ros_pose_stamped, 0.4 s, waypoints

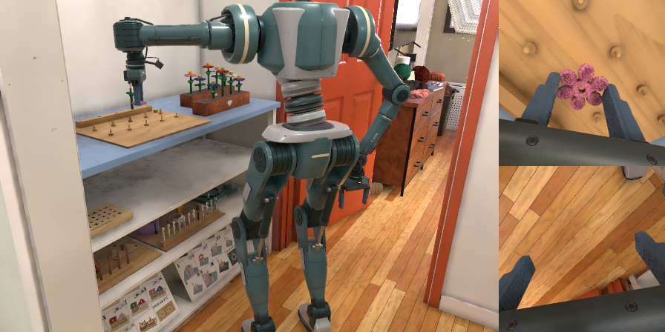R 106 -340 502, 0 0 -100, -1 100 0, 110. L 363 494 953, 0 0 -100, -95 31 0, 47. Base. Camera -1227 674 1283, 87 -35 -36, -36 -93 1
right_pose: {position: {x: 0.1063, y: -0.3399, z: 0.5017}, orientation: {x: -0.004, y: 1.000, z: -0.001, w: 0.002}}
right_gripper: {position: 0.1100}
left_pose: {position: {x: 0.3629, y: 0.4936, z: 0.9528}, orientation: {x: 0.588, y: -0.809, z: 0.000, w: 0.002}}
left_gripper: {position: 0.0472}
base: {forward: 0.0000, left: 0.0000, turn_left: 0.000}

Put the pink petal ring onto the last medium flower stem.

right_pose: {position: {x: 0.1065, y: -0.3400, z: 0.5018}, orientation: {x: -0.005, y: 1.000, z: -0.001, w: 0.002}}
left_pose: {position: {x: 0.4554, y: 0.5175, z: 1.0176}, orientation: {x: 0.665, y: -0.747, z: -0.002, w: 0.002}}
left_gripper: {position: 0.0358}
base: {forward: 0.0000, left: 0.0001, turn_left: 0.000}
